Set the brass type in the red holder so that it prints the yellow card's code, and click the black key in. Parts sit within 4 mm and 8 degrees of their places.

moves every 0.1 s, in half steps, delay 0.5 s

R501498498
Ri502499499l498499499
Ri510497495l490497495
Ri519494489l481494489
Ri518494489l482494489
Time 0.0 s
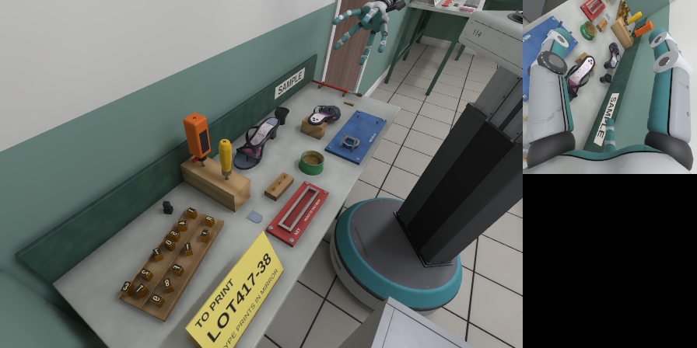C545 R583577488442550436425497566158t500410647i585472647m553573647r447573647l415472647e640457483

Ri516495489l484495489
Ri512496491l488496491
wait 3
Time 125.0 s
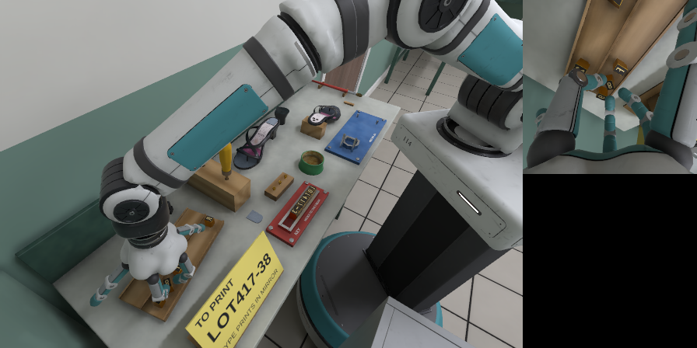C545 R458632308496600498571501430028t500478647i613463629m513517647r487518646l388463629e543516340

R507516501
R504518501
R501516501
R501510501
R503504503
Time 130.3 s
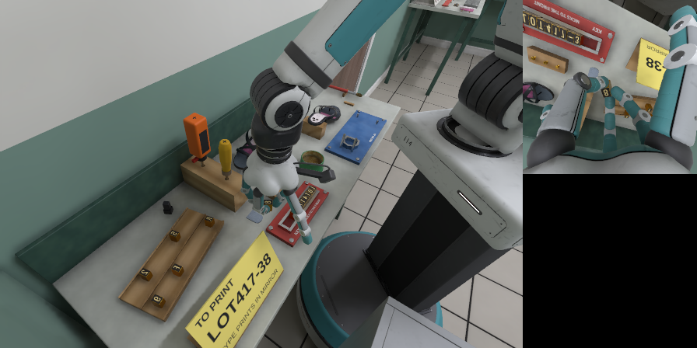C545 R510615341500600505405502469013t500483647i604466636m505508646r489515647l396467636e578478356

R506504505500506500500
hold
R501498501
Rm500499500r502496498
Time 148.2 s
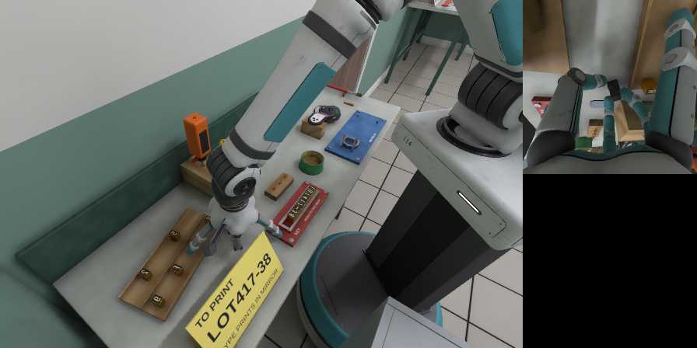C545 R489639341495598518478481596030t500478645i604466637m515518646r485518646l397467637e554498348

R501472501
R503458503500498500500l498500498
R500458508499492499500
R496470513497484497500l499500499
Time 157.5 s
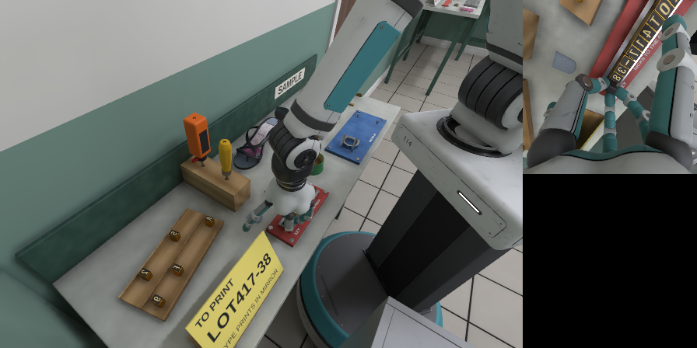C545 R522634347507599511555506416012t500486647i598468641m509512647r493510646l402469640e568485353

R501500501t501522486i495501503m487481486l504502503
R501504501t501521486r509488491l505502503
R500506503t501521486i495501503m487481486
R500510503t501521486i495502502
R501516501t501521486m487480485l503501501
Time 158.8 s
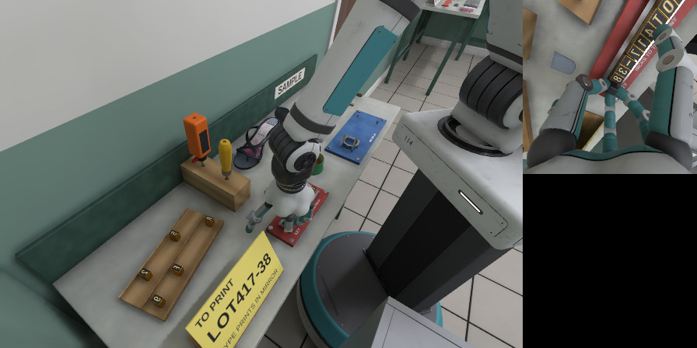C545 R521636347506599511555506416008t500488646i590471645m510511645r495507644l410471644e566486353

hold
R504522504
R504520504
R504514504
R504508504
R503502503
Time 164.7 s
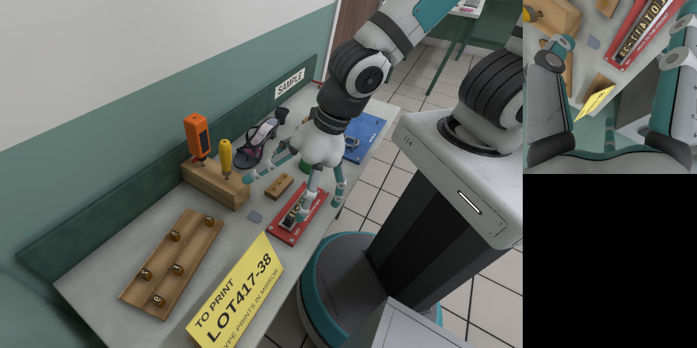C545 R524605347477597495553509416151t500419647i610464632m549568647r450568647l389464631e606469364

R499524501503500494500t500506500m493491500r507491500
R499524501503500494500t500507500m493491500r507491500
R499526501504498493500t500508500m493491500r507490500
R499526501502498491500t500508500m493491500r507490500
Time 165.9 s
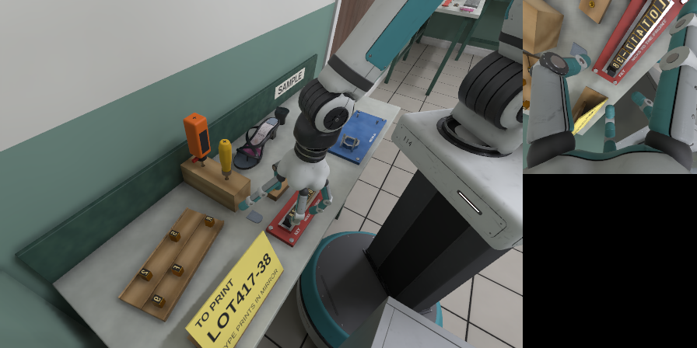C545 R523620347492600502556506417080t500445647i611464631m526537647r474536647l388464630e586474359

R500524500501498493500t500511500m496495500r503495500
R501524501502498491500t500511500m497496500r503496500
R500522503503500494500t500512500m498497500r502497500
R499516501501500496500t500511500
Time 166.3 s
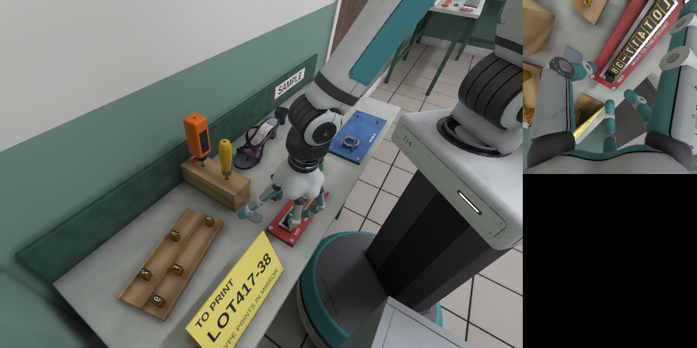C545 R523626347497600504557505418054t500457647i611464631m518525647r482525647l388464630e579478358

R500510500t500504498i501499499m496495498r503495498
R501506501501500499500t500501500i502499498m499499500r501500500
Rt500502500
Rt500507498i501500499m498497498r502497498l501500500
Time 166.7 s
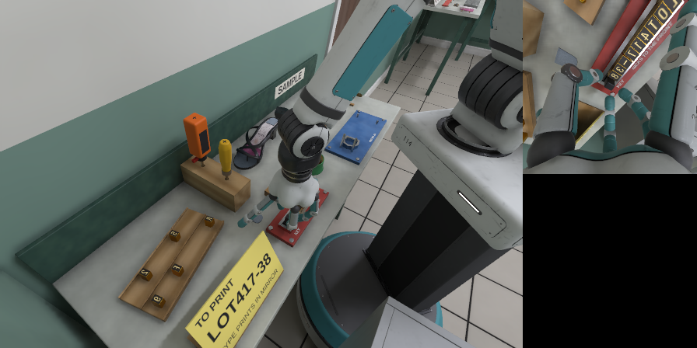C545 R522632347503600506558503418033t500471647i611464631m513518647r487518647l388464630e572481356

Rt500500501i501500499m501501500r499501500l499500499
Rt500500501r499501501
Ri503499498
Rl497499497
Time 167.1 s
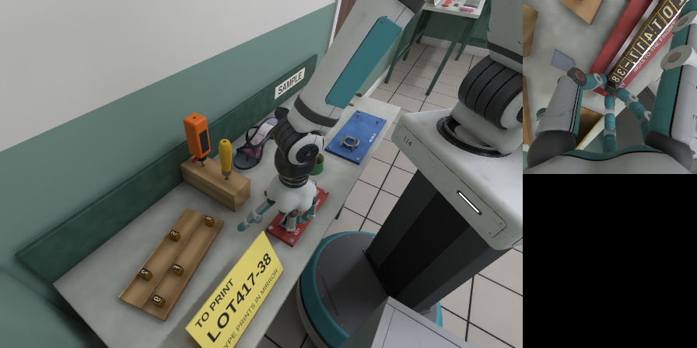C545 R522635347505600507558503419023t500478646i611464631m511515646r489515646l388464630e569484355

Ri502500498l497499497
Rt500503500i501500499m499499501r502497500l498499498
Rt500506500m498497501r503495500
Rm497496500r503495500
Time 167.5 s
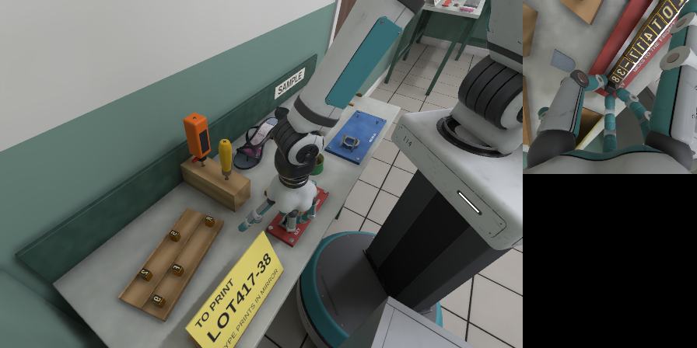C545 R522634347505600507558503418022t500480647i611464631m511515646r489515646l390464631e568484355

Rt500506500m496495500r504495500
Rt500501499m496495499r504495499
Rt500503498m499498498r502498498
Rt500504498i497501503m499498498l501500501
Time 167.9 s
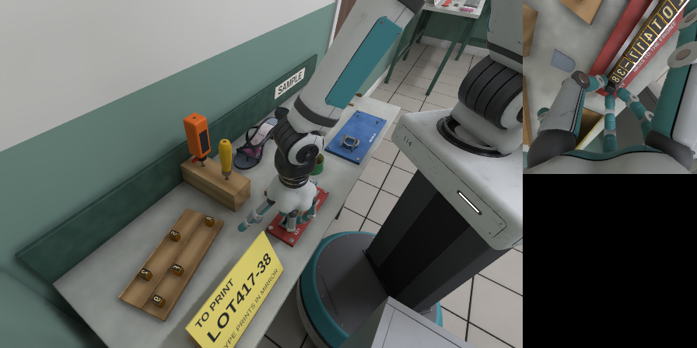C545 R522634347505600507558503418021t500482647i613464629m511516647r489515647l389464631e568484355

Ri496501504
Rt500504498i495501504l502501502
hold
hold
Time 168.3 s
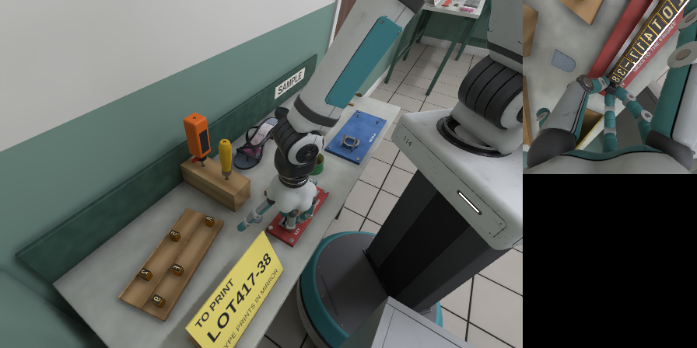C545 R522634347505600507558503418014t500484648i613464629m509512648r492511648l388464630e569484355

Ri499501501
hold
R501496501
R501494501
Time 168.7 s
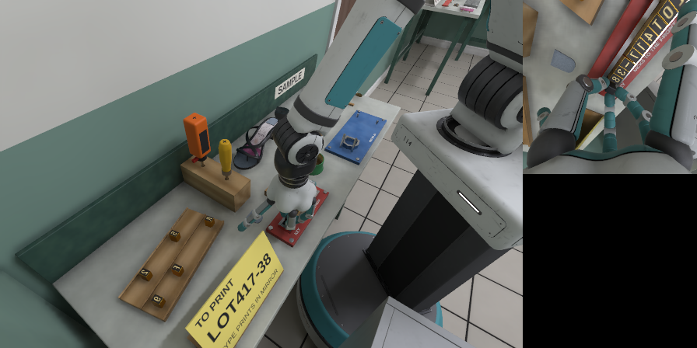C545 R522635347505600507558503418014t500485647i608465633m509513647r491511647l390464631e568484355

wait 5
Rt500502499m499498499r501499500
Rt500501500m500499500r500499500
Rt500499500m500501500r500501500
R501496501m501501500r500501500
Rt500499500r499502500
Rt500499500m501501500
Rt500496500m503504500r497504500
Rm502503500
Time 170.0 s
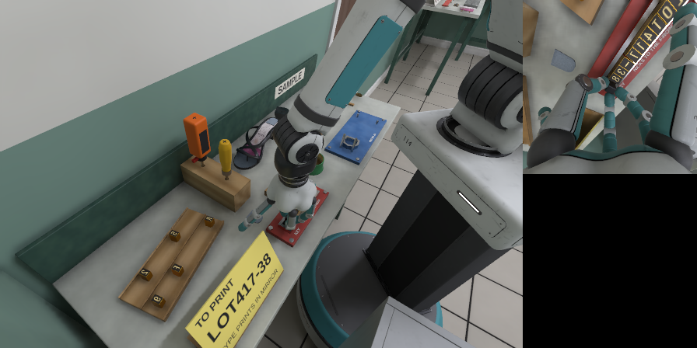C545 R522634347505600507558503418015t500484648i607466634m509513647r491511647l390464632e569484355

Ri502499498l499500499
Rt500499499i504498496l498499498
Rt500500499i505498496
Rm500500499l497499497
Ri502499498
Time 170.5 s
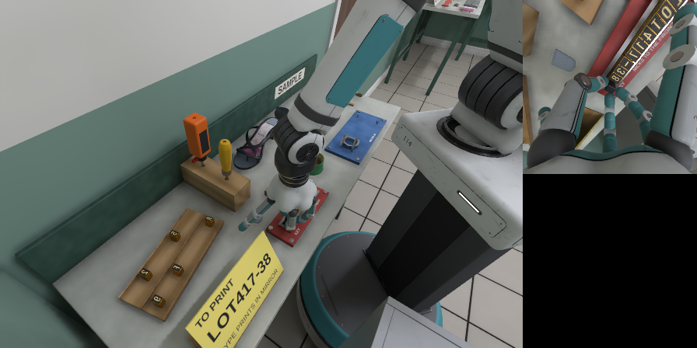C545 R522634347505600507558503418019t500482648i607466634m511515647r490514647l390464632e569483355

hold
Ri501500499l497499497
Rt500498500m501502500r499502499
R503496503t500494500i503499498m504505500r497505499
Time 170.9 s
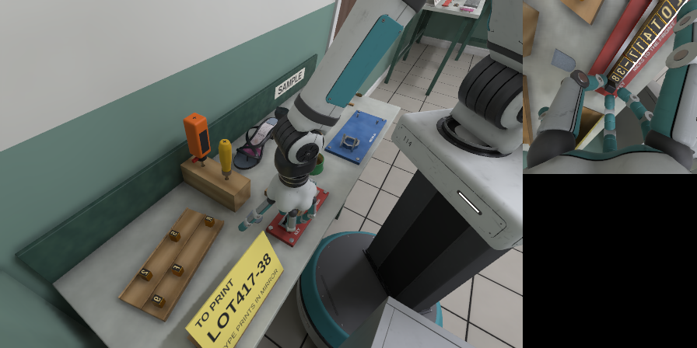C545 R522634347505600507558503418025t500480647i610464631m512517647r488516647l390464632e569483355

R503490503t500491500i503499497m505507501r495508500
R503478503t500489500m507509500r493509500
R503468503t500489500m507510500r493510500
R503458503t500489500m507510500r493510500
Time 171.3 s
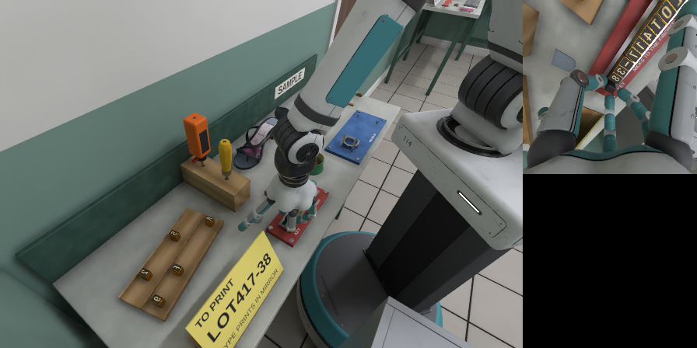C545 R522634347505600507558503418025t500480647i610464632m512516646r488516647l389464631e569483355

R506448503t500489500m507510500r493510500
R506444503499500501500t500489500m507510500r493510500
R506444503497500506500t500489500m507510500r493510500
R507444504496500510500t500489500m507510500r493510500
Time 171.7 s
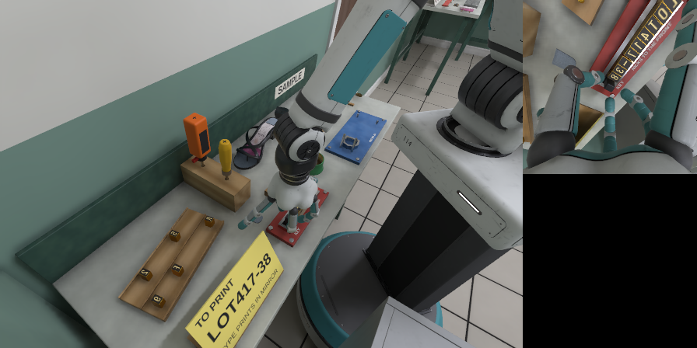C545 R522632347505600507558503418041t500471647i613463629m516523647r484523646l388464630e571482355

R507444504492500515500t500489500m507510500r493510500
R507446504491498519500t500488500m507510500r493510500
R504452504493498520500t500488500m507509500r493510500
R506462503493500520500t500489500m507509500r493509500
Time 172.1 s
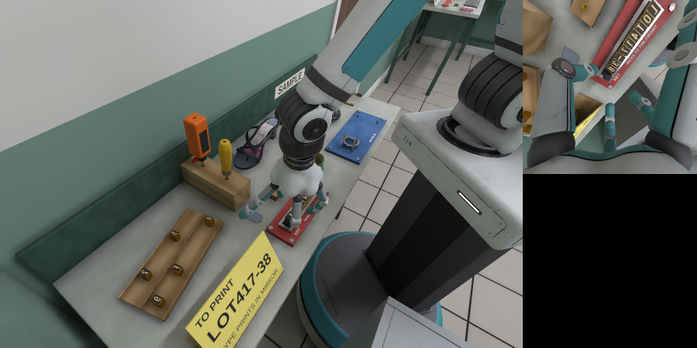C545 R523621347504600507558503419069t500457647i613463629m525534646r475534646l388464630e580477358

R504474504491500519500t500489500m507509500r493509500
R503484503492500515500t500489500m507510500r493509500
R501492501496500510500t500489500m507510500r493510500
R501498501497500506500t500489500m507510500r493510500
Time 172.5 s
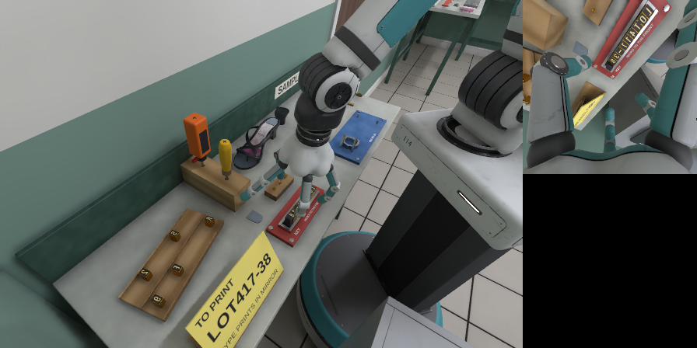C545 R524609348493600502558506419097t500443647i613463629m533546647r467546647l388464630e596471362

Rt500490500m507509500r493509500
Rt500488500m507509500r493509500
Rt500494501m505507500r495507500
Rt500495500
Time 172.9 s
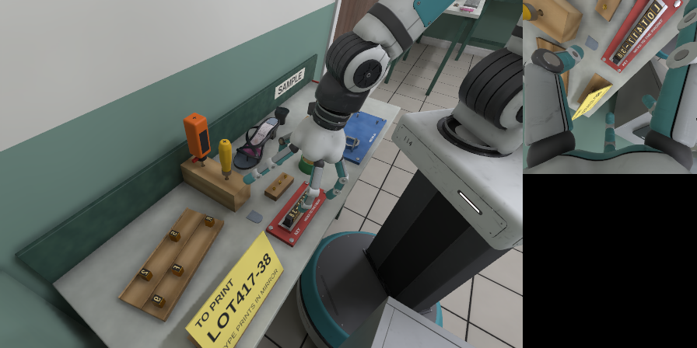C545 R525603348479598496557509418125t500429647i613463629m541557647r459557647l388464630e608469365

hold
Rt500499499
hold
hold
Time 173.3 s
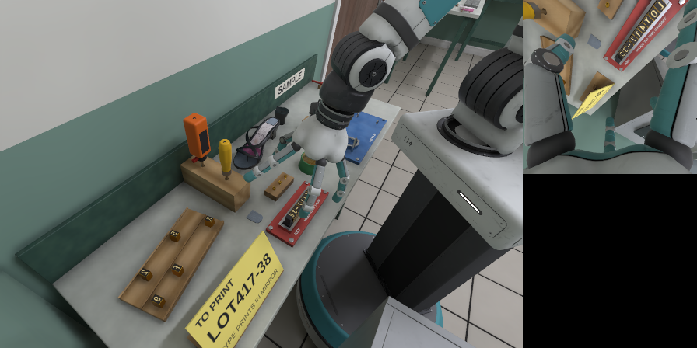C545 R525602348477597495557510418155t500415647i613463629m550569647r450569647l388464630e609469365

hold
hold
hold
hold
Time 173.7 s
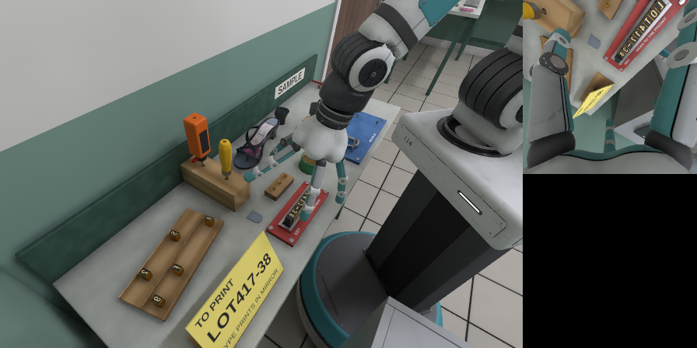C545 R525602348477597495557510418158t500410647i613463629m553573647r447573647l388464630e609469365

hold
hold
hold
hold
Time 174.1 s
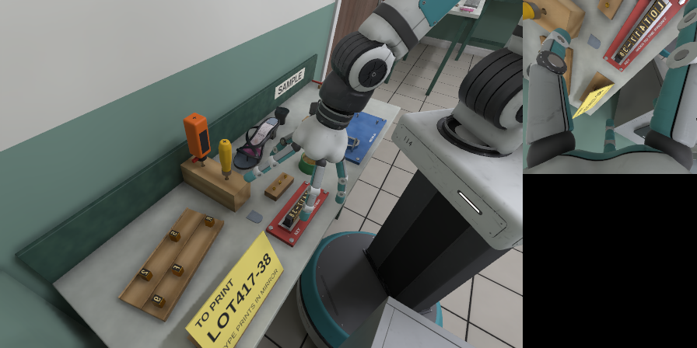C545 R525602348477597495557510418158t500410647i613463629m553573647r447573647l388464630e609469365

hold
hold
hold
hold
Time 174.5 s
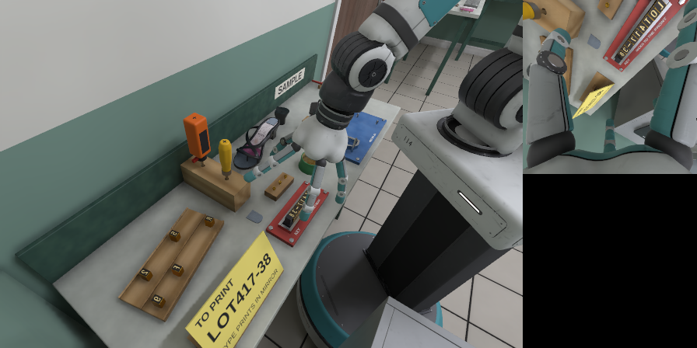C545 R525602348477597495557510418158t500410647i613463629m553573647r447573647l388464630e609469365

done
